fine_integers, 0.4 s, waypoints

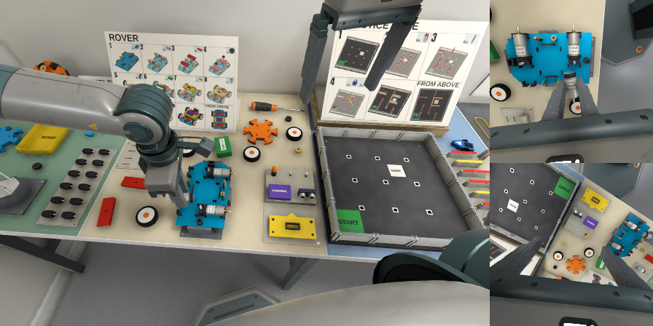R 433 -294 326, 0 0 -100, 0 100 0, 128. L 421 51 98, 1 1 -100, -97 22 -1, 24. Base. Camera 126 -22 588, 57 -16 -80, -27 -96 0
43270,-29443,32634,2,-31388,-22,12800,42127,5055,9753,-19520,24505,6,2359,0,0,0

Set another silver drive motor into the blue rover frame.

43292,-29384,32646,1,-31392,-18,12800,41131,4462,8007,-17995,25737,35,0,1,-7,0
